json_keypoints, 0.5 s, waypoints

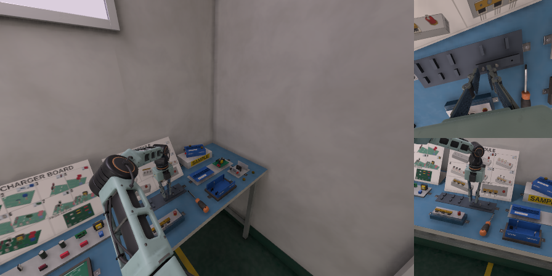R 507 -402 906, 0 0 -100, -30 -95 0, 21. Base. Camera -34 55 1568, 46 -78 -42, -86 -50 0
{"arm": {"points": [507.3, -402.1, 1026.0, 513.5, -382.3, 906.0, 501.0, -421.8, 906.0]}, "base": [0.0, 0.0, 0.000]}

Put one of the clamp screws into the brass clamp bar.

{"arm": {"points": [507.4, -402.2, 1013.6, 513.8, -382.6, 893.6, 501.4, -422.1, 893.6]}, "base": [0.1, 0.1, 0.000]}
